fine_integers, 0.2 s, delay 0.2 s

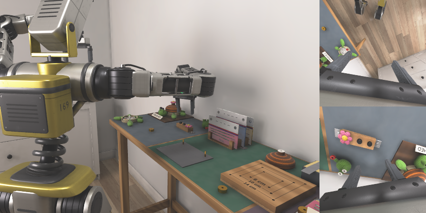R 515 -397 78, 16 -6 -98, 37 93 1, 67. L 389 108 317, 0 0 -100, 0 100 0, 110. Base. Camera -662 -463 383, 96 16 -23, 17 -99 0
51500,-39677,7763,5569,29163,-381,6667,38899,10763,31667,15,-31413,24,11000,0,0,0

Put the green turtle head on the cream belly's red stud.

49193,-49443,7372,3571,28817,-453,6667,38896,10773,31668,14,-31417,12,11000,1,0,0
